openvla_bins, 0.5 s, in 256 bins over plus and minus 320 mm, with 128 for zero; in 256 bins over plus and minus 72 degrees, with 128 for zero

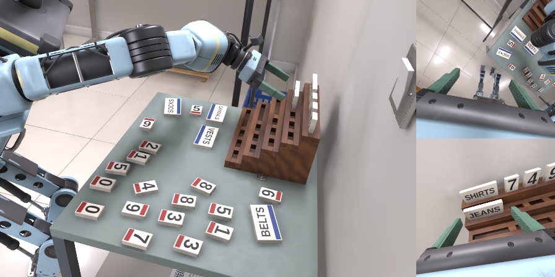R 208 -148 1012, 85 52 8, -27 57 -78, 109. L -132 -479 1025, -8 81 57, 21 58 -79, 110. Base. Camera 594, 8 -81 -58

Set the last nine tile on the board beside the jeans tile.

111 143 98 189 176 166 252 128 128 128 128 128 128 255 128 128 128
